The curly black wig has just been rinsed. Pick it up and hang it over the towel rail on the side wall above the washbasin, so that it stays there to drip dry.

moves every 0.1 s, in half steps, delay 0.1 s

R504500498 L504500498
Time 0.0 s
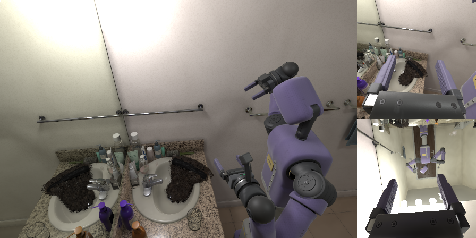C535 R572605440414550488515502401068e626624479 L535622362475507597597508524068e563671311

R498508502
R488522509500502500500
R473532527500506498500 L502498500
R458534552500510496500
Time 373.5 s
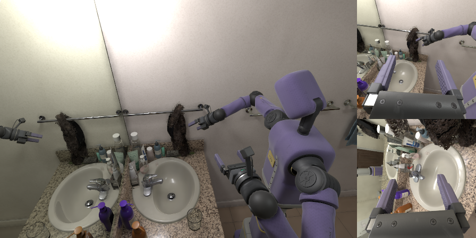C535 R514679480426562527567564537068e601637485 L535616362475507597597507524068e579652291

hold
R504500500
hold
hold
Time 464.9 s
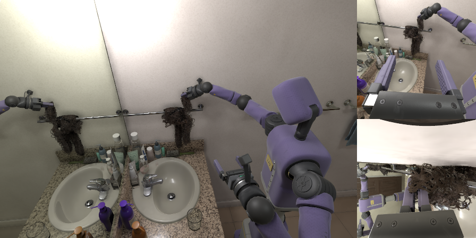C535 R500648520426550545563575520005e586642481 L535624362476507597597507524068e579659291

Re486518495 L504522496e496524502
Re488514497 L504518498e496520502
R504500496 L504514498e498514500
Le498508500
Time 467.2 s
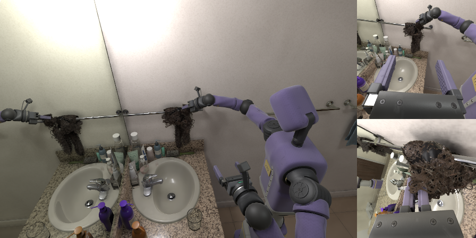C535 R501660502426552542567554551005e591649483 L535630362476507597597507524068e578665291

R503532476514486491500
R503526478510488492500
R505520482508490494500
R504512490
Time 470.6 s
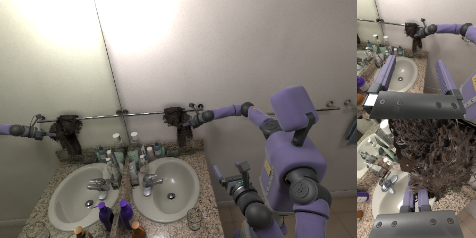C535 R501687496426557535554520582005e592654483 L535630362476507597597507524068e579665291

R502532508508494496500
R502530510508494496500
R503530512510494496500
R503530512508494496500
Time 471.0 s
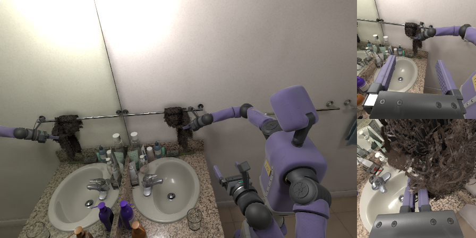C535 R501695499426557535551513585005e591655483 L535630362476507597597507524068e579665291

R502528510508494496500
R502522508506494498500
R504512504
R504502500502500500500
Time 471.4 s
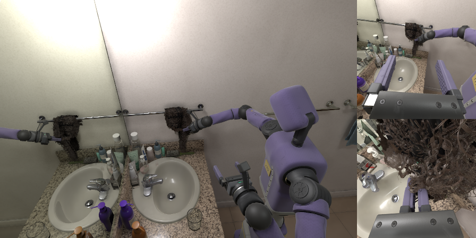C535 R500700502426557535547508588005e590657482 L535630362476507597597507524068e579665291

hold
hold
hold
hold
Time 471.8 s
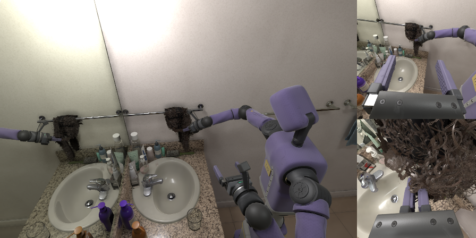C535 R501701502426557535547507588005e590658482 L535630362476507597597507524068e579665291

R502498498
R500498498
hold
hold
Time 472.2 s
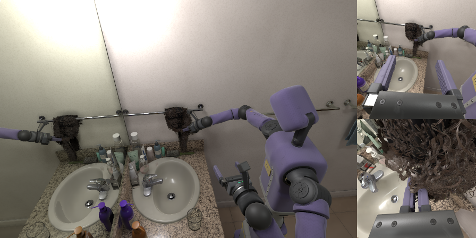C535 R500701502426557535547507588005e590658482 L535630362476507597597507524068e578665291

hold
hold
hold
hold
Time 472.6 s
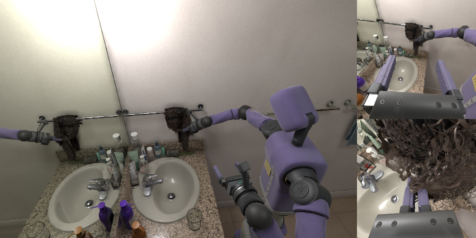C535 R500701502426557535547507588005e590658482 L535630362476507597597507524068e579665291

hold
hold
hold
hold
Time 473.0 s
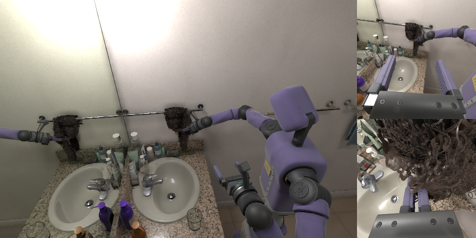C535 R500701502426557535547507588005e590658482 L535630362476507597597507524068e579665291

hold
hold
hold
hold
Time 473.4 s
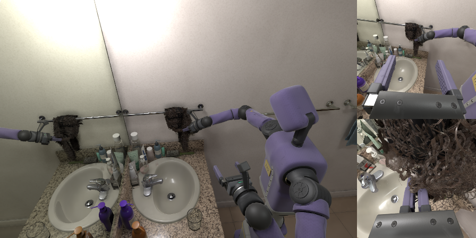C535 R500701502426557535547507588005e590658482 L535630362476507597597507524068e579665291

hold
hold
hold
hold
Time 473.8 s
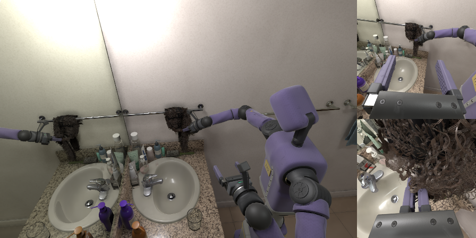C535 R500701502426557535547507588005e590658482 L535630362476507597597507524068e579665291

hold
hold
hold
hold
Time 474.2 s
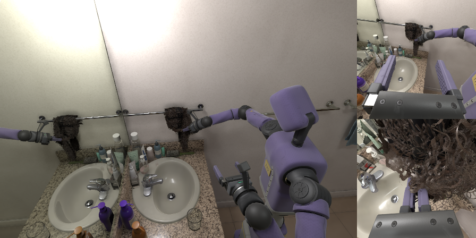C535 R500701502426557535547507588005e590658482 L535630362476507597597507524068e579665291

hold
hold
hold
hold
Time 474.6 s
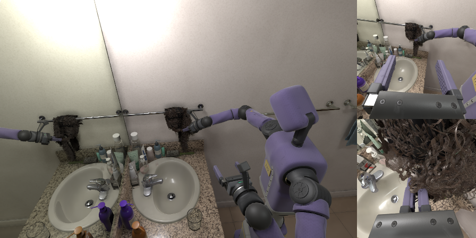C535 R500701502426557535547507588005e590658482 L535630362476507597597507524068e579665291

hold
hold
hold
hold
hold
